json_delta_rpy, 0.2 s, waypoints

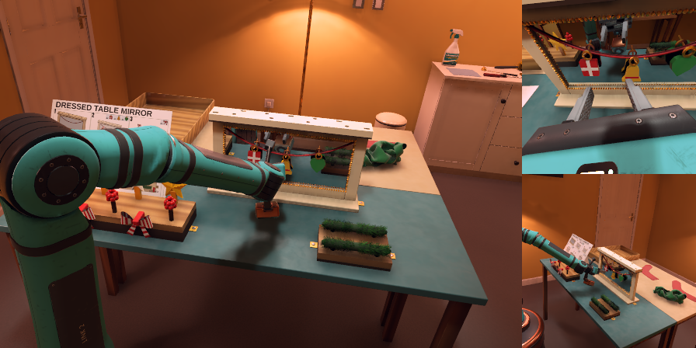R 722 -219 159, 93 12 -34, 18 -97 14, 58. Base. Camera -316 -377 739, 85 14 -50, 19 -98 5

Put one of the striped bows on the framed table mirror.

{"arm": {"position": {"x": -34.3, "y": 45.6, "z": 9.4}, "rotation": {"roll": -8.4, "pitch": 1.8, "yaw": 7.9}}, "base": {"forward": -0.1, "left": 0.0, "turn_left": 0.0}}
